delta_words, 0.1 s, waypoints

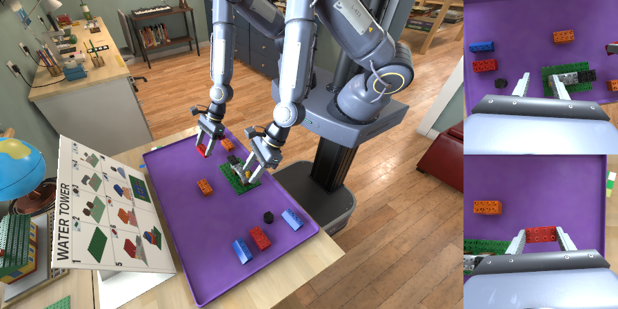R -151 564 645, -40 87 -29, -59 0 81, 62. L 22 522 463, -49 86 -15, -28 0 96, 45. Base. Camera 625, -5 69 73, 100 7 0

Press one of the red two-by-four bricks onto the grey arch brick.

R right 33 up 29 near 31 ccw 22 close 11 L right 13 down 25 near 126 ccw 9 open 34 B500500500
